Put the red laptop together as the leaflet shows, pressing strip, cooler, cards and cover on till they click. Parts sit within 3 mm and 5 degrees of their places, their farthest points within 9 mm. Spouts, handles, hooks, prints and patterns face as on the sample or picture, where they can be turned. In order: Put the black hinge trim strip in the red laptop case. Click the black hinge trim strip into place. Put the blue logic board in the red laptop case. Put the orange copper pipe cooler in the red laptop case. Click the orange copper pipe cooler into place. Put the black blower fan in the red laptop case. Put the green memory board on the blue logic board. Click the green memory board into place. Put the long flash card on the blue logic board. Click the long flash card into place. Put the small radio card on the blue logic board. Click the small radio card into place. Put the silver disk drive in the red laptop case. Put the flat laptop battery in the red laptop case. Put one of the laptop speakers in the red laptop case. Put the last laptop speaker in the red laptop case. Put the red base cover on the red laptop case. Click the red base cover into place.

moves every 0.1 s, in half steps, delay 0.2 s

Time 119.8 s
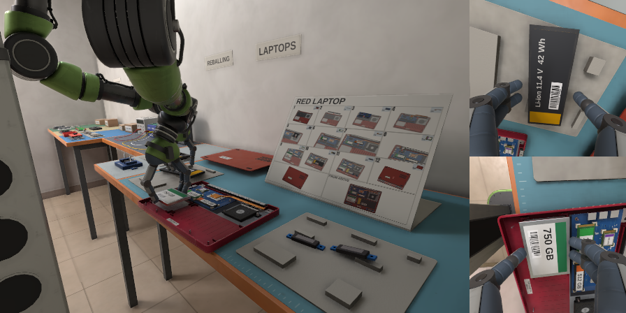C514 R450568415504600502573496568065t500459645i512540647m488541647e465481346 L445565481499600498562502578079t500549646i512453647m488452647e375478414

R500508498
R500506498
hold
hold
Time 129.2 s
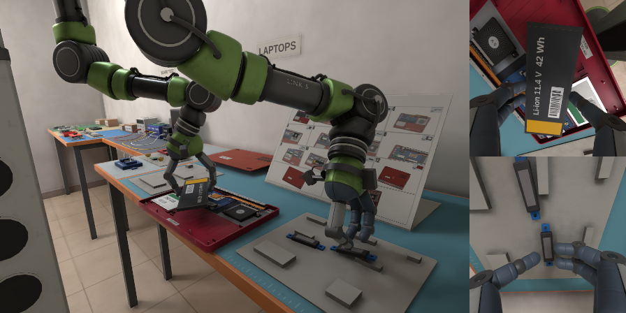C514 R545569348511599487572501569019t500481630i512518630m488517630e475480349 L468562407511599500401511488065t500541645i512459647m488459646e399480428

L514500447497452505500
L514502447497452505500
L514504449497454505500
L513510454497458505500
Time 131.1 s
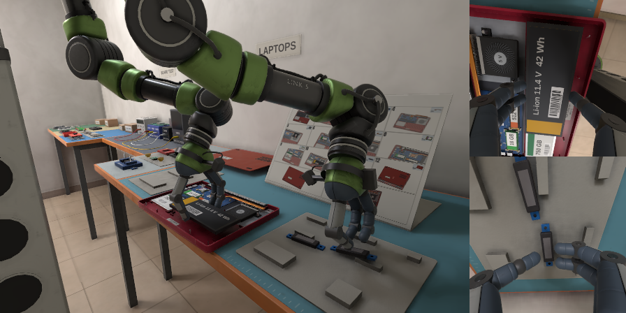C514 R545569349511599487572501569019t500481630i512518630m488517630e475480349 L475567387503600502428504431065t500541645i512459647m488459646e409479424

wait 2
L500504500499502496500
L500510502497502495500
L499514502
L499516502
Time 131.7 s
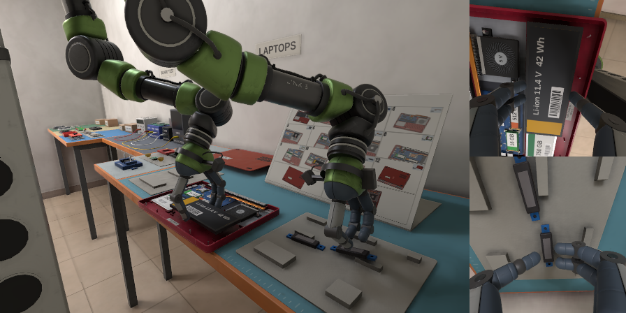C514 R545569349511599487572501569019t500481630i512518630m488517630e475480349 L475567387504600502428504431065t500541645i512459647m488459646e409479424

L498512500
L500510500
hold
hold
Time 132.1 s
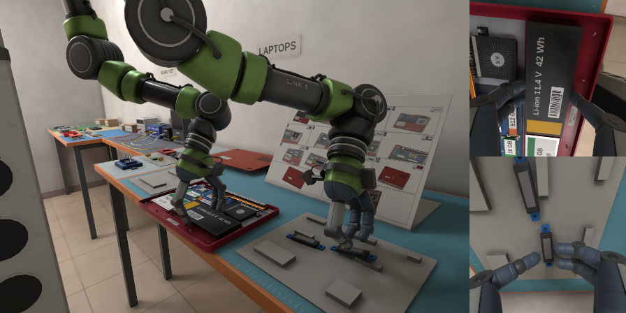C514 R545569349511599487572501569019t500481630i512518630m488517630e475480349 L475570388505600500427504431065t500541645i512459647m488459646e410479424

hold
L496498501
L494498501
hold
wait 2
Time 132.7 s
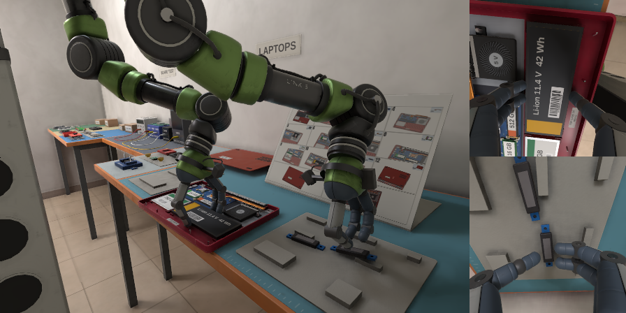C514 R545569349511599487572501569019t500481630i512518630m488517630e475480349 L475571388505600500427504431065t500541645i512459647m488459646e410479424

hold
Lt500493500i500506499m500506500
Lt500499500i500500501m500500501
Lt500501500i500498500m500499500
Lt500503500i500497500m500498500
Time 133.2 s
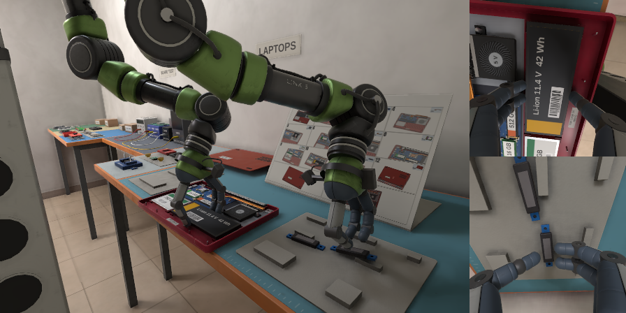C514 R545569349511599487572501569019t500481630i512518630m488517630e475480349 L475571388505600500427504431066t500541645i512459647m488459647e410479424

Lm500497500
L498500500t500503500i500499500m500498500
hold
hold
L498498500
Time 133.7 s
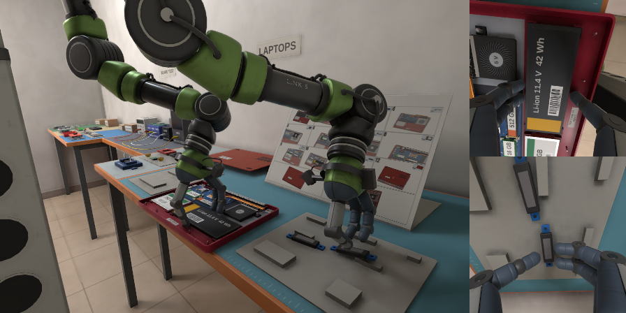C514 R545569349511599487572501569019t500481630i512518630m488517630e475480349 L475571388505600500427504431071t500545645i512456647m488456647e410479424

L498494499
L498486499
L496474499
L496472501
hold
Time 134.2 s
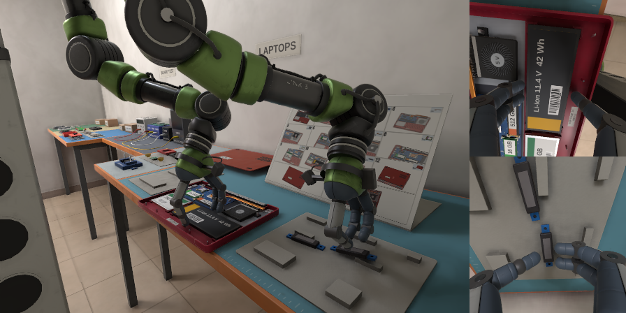C514 R545569349511599487572501569019t500481630i512518630m488517630e475480349 L475569388505600500427504431072t500545645i512456647m488456647e409479425

hold
L498498500
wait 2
R498500499503498497500
R498502499506496492500
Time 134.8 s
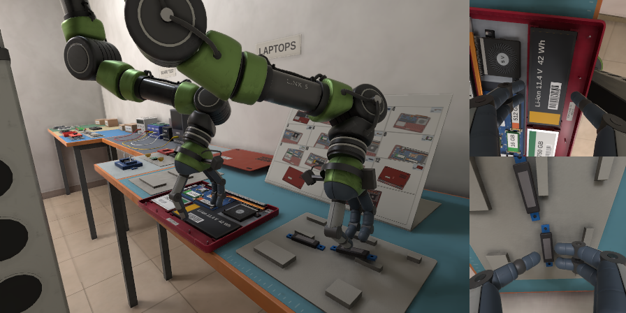C514 R545569349511599487572501569019t500481630i512518630m488517630e475480349 L475566388505600500427504431072t500545645i512456647m488456647e408479425

R498506499506496492500
R496510501505498495500
R499510502
R498508500
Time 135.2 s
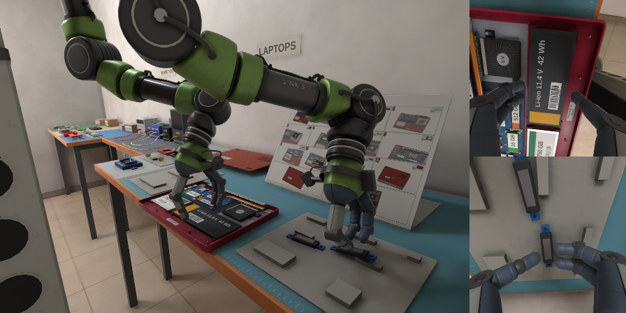C514 R545570349514599490571497570019t500481630i512518630m488517630e472480348 L475566388505600500427504431072t500545645i512456647m488456647e408479425

R498506500
R498506500
R498506500
R498502500
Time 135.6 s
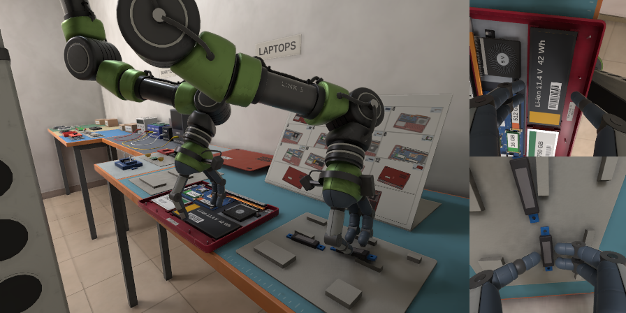C514 R545571349515598491571496570019t500481630i512518630m488517630e473480348 L475566388505600500427504431072t500545645i512456647m488456647e408479425

hold
hold
Rt500505500i500495500m500495500
hold
Rt500505500i500495500m500495500
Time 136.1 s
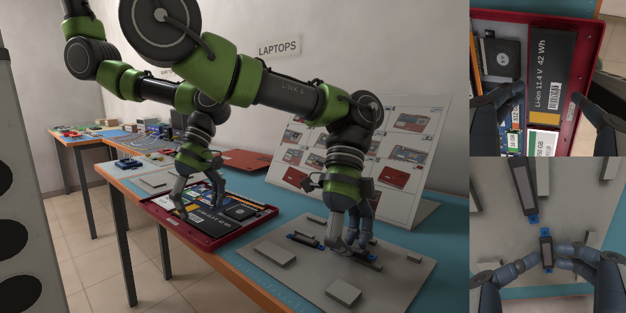C514 R545572349515598491571496570019t500481630i512518630m488517630e473480348 L475566388505600500427504431072t500545645i512456647m488456647e408479425

Ri500495500m500499500
Rt500502499i500499499m500499499
Rt500504497i500498498m500497498
hold
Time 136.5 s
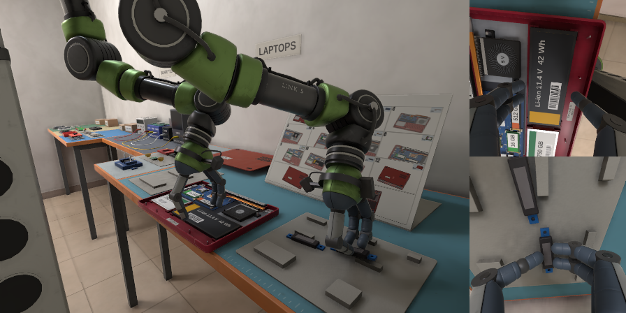C514 R545572349515598491571496570011t500485630i512513631m488514631e473480348 L475566388505600500427504431072t500545645i512456647m488456647e408479425

Ri500497499
Ri500497499m500497499
Rt500503499
hold
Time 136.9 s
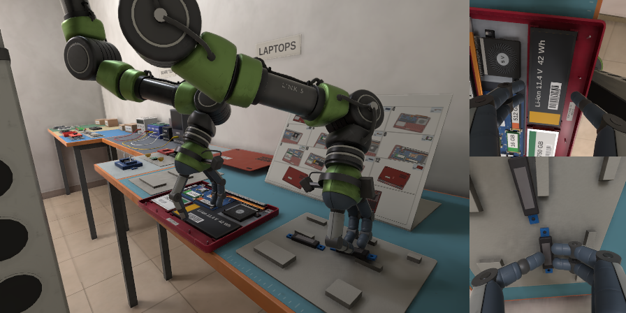C514 R545572349515598491571496570009t500487628i512513630m488513630e473480348 L475566388505600500427504431072t500545645i512456647m488456647e408479425

hold
R498492499 L498490500t500508501i500491500m500492500
R498482499 L499482504t500517501i500483500m500483500
R494472501 L499476515500498498500t500517500i500482500m500483500
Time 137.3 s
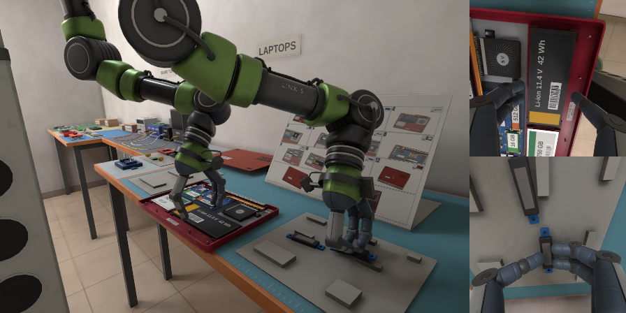C514 R545572349515599491571496570009t500487628i512513631m488513630e473480348 L475566388505600500427504431075t500547645i512455647m488454647e408479425

R488468503 L500476527500494498500i500488499
R467468510500500502500 L504478549500490498500t500505499
R442472516503500503500 L509476570500486498500
R413480525504502507500 L513474596501482498500
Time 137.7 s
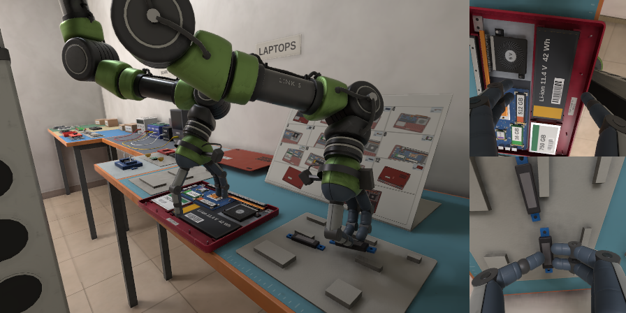C514 R544568349515598491571496570009t500487629i512513630m488513630e471480348 L475563391506600500429504430107t500563646i512438647m488438647e406480426

R394490530504502507500 L516472616501478498500
R382496533506502509500 L517468628501476498500
R378500534506502509500 L518468634503474497500
R377502534506502509500 L518468634503474497500
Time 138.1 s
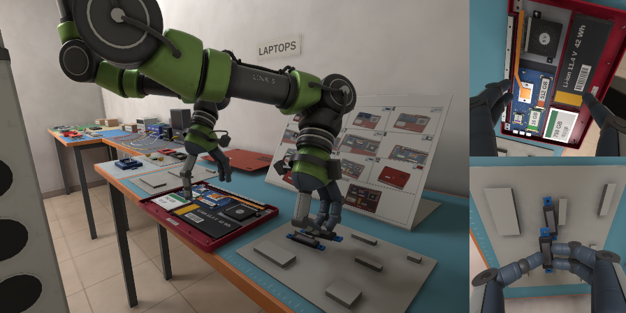C514 R530565353511599493572497570009t500487629i512513630m488513630e461480345 L478558407507600501437505423109t500564645i512437646m488438647e402480429

R377502534506502509500 L518468634503474497500
R377502534506502509500 L518468634501474496500
R376502532506502509500 L518468634501474496500
R376504532506502509500 L516470634499474496500
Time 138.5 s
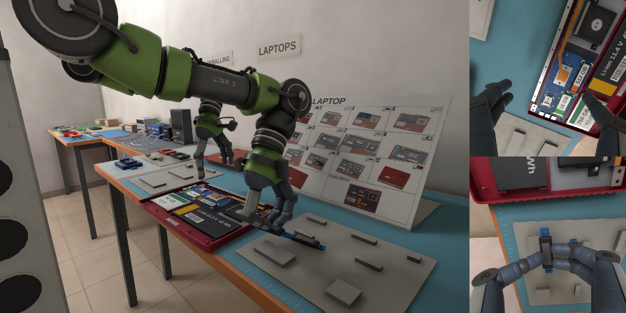C514 R509565359506600496573498569009t500487629i512513630m488513630e448479338 L481553430508600502449506414109t500564645i512437646m488438647e402480431

R378508532506502509500 L514470634499474496500
R389514527506502507500 L512470635499474496500
R405518523506502507500 L510470635499472496500
R428518517 L510468635499472496500
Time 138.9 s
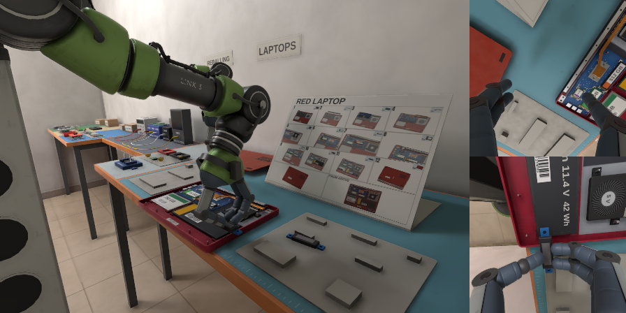C514 R488566365502600499573500568009t500487629i512513630m488513630e441476327 L484548453510599502463506407109t500564645i512437646m488438647e405480435

R450514514 L508468634501472498500
R471510507503500503500 L503466633501474498500
L501466631503474497500
L497466632501472498500
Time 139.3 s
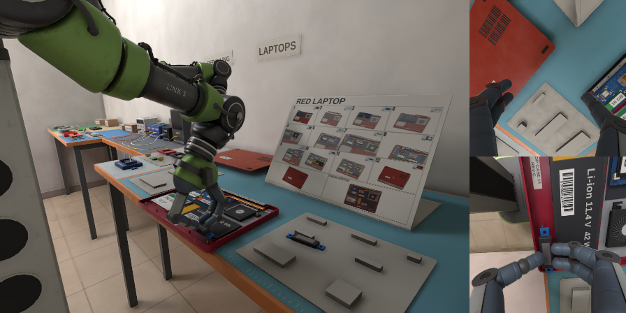C514 R476569368500600500574500568009t500487629i512513630m488513630e444474318 L486542479512599504481506402109t500564645i512437646m488438647e413477444

L493466633502472500500
L491468634498472500500
L487468635492472502500
L485466635486472501500
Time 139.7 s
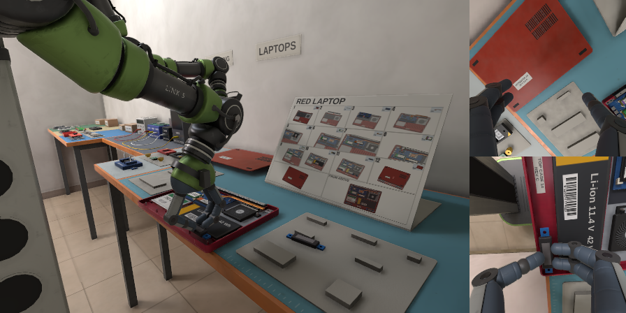C514 R475570368499600501574500568009t500487629i512513630m488513630e444474318 L486537499512599506495506400109t500564645i512437646m488438647e417474453

L485462631480472503500
L484462619478476503500
L484462603476478504500
L488468577480484503500
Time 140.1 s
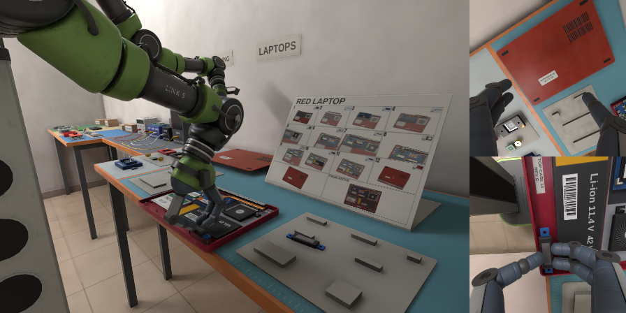C514 R476570368499600501574500568009t500487629i512513630m488513630e444474318 L484532522511599498512497401109t500564645i512437646m488438647e424466470

L490476554486488503500
L494486528492494502500
L497492511
hold
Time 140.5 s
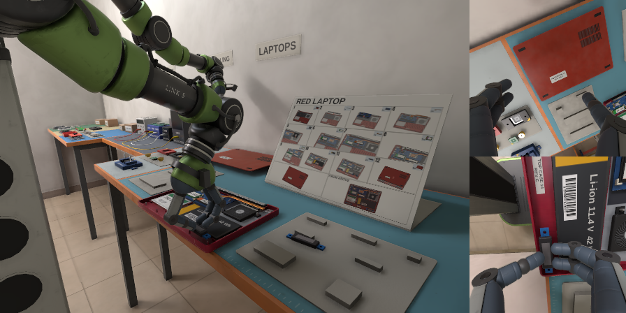C514 R475570369499600501574500568009t500487629i512513630m488513630e444474318 L482527535509599488521486403109t500564645i512437646m488438647e429452487

hold
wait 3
L499496496
R500500498 L499496494
hold
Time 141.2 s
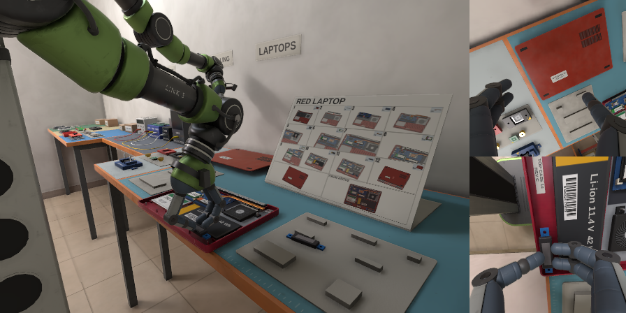C514 R475570368499600501574500568009t500487629i512513630m488513630e444474318 L482527536509599487522485403109t500564645i512437646m488438647e430449490

hold
hold
R500506498
R501510498500498500500
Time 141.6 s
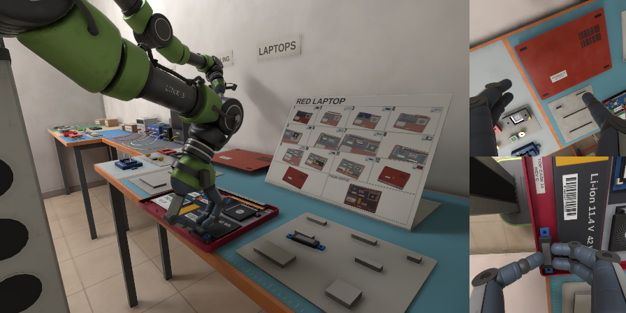C514 R475570368499600501574500568009t500487629i512513630m488513630e444474318 L482526536509599487522485403109t500564645i512437646m488438647e429450489

R501510498 L500498498
R500508498
R500508498
R498508499
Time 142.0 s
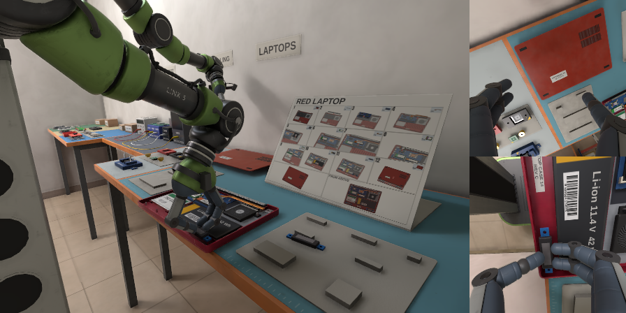C514 R476571368499600501573500568009t500487629i512513630m488513630e444474318 L482526536509599487522485403109t500564645i512437646m488438647e429450489

hold
R500502498
hold
hold
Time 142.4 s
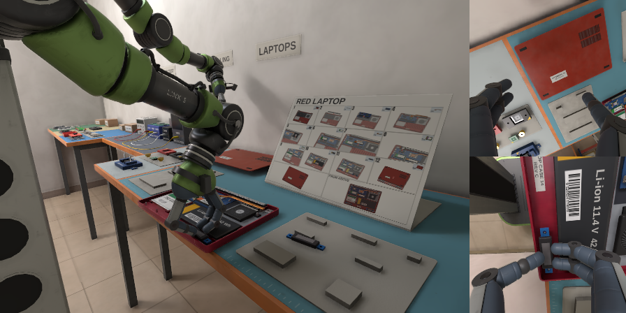C514 R476572368499600501573500568009t500487629i512513630m488513630e445474319 L482526536509599487522485403109t500564645i512437646m488438647e429449489

hold
Ri500498499m500498499
Rt500501500i500499500m500499500
Rt500499500i500501500m500501500
R498496499t500498500i500502500m500502500
R498492499
R500488498t500498500
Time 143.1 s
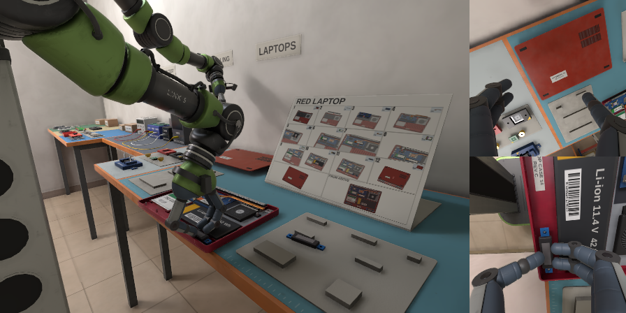C514 R476572368499600501573500568009t500487629i512513631m488513631e445474319 L482526536509599487522485403109t500564645i512437646m488438647e429449489

R500488498
R500492498t500499501
hold
hold
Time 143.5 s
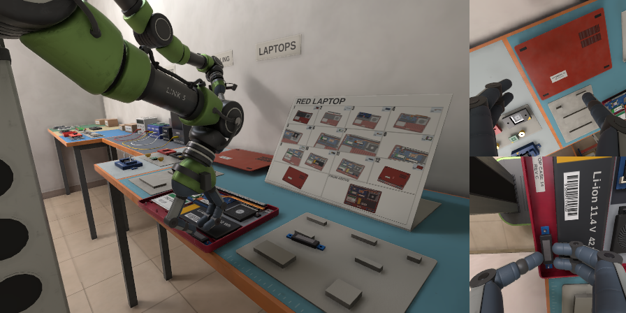C514 R476571368499600501573500568013t500485629i512515631m488515630e444474318 L482526536509599487522485403109t500564645i512437646m488438647e429449489

hold
R501490498t500497500i500503500m500503500 L499498496500496500500
R504482499 L499500496498490500500
R514480499502500500500i500502500m500502500 L497502497498482500500
R529486501503498497500 L498502499496474501500
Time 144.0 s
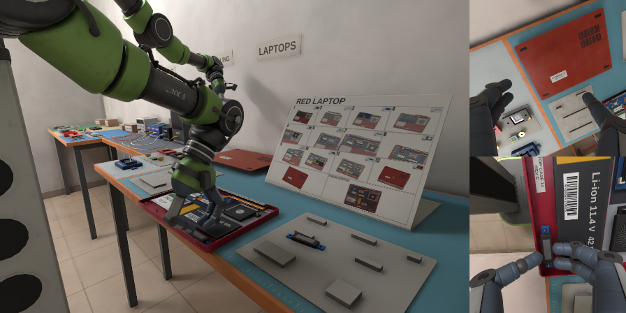C514 R476570368499600501573500568014t500484630i512515631m488515631e444474318 L482526536509599487522485404109t500564645i512437646m488438647e429450489

R550490502507496494500 L498504499494468501500
R571492505508496492500 L500504498494464501500
R596494507511494487500 L500504498494462501500
R617496507513494485500 L499506496494460501500
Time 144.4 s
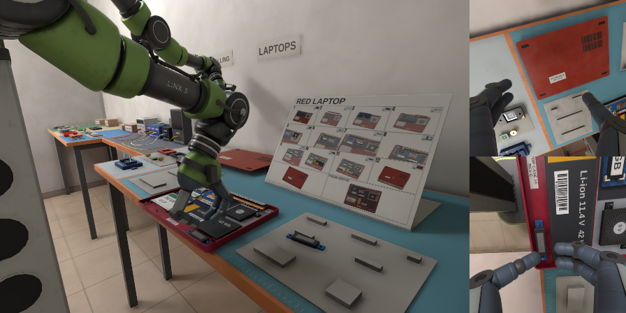C514 R480567369500600503572498569019t500481630i512517631m488517631e442474320 L482527536510599486535483408109t500564645i512437646m488438647e427452488

R631496507513492485500 L500504498494464501500
R633498507513492485500 L498504499494468501500
R623502505511492485500 L498502499496476501500
R606506505509494486500 L499502496496482501500
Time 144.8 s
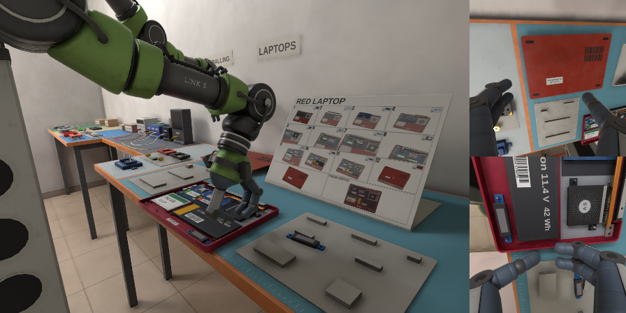C514 R502566371508599511569486571019t500481630i512517631m488517631e444477333 L482528536512598485557481420109t500564645i512437646m488438647e424456485

R579506503507496488500
R556506503506498490500 L500498498
R531504501
hold
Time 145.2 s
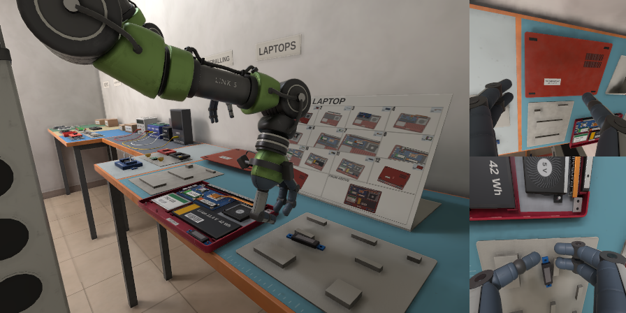C514 R519567372514597517565478573019t500481630i512517631m488517631e450479339 L482529536513598484565479426109t500564645i512437646m488438647e422458484

hold
hold
R498510499
R497520497500498500500
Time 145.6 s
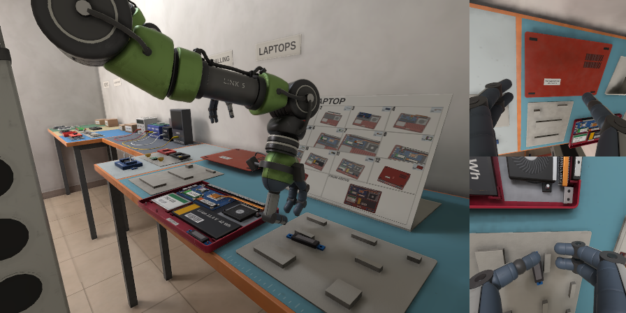C514 R522568372516597518565476572019t500481630i512517631m488517631e451479340 L482529536513598484565479427109t500564645i512437646m488438647e422458484

R497526497
R500526498
R500522498
R501516498
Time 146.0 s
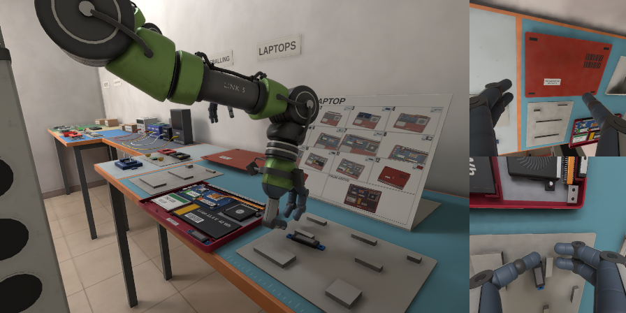C514 R522571372516597518564476573019t500481630i512517631m488517631e452479340 L482529536513598484565479426109t500564645i512437646m488438647e422458484

R504508493
R511504487
R521500478
R530500472
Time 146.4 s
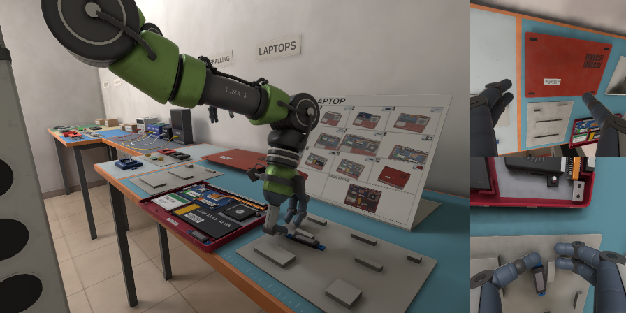C514 R522574372516597518564476573019t500481630i512517631m488517631e453480341 L482529536513598484565479426109t500564645i512437646m488438647e422458484

R534500469
R530498472
R520492481
R511484487498500500500
